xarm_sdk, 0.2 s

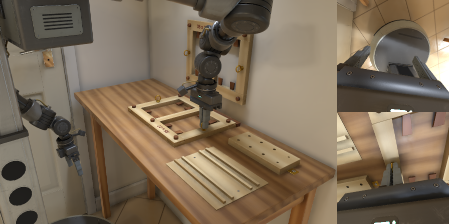R 445 -299 840, 0 0 -100, 12 99 0, 4. L 139 172 540, 11 -15 -98, 0 -99 15, 110. Base. Camera -198 -891 1270, 58 71 -41, 77 -63 0
right.set_servo_cartesian([445.3, -298.7, 840.3, 180.0, 0.0, 173.1])
right.set_gripper_position(29)
left.set_servo_cartesian([139.1, 172.1, 540.3, 171.5, -6.2, 0.8])
left.set_gripper_position(850)
base.move(0.0, 0.0, 0.0)

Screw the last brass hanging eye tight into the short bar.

right.set_servo_cartesian([445.4, -298.7, 839.1, 180.0, 0.0, 140.1])
right.set_gripper_position(0)
left.set_servo_cartesian([139.4, 172.1, 540.3, 171.6, -6.2, 0.8])
base.move(-0.1, 0.0, 0.0)
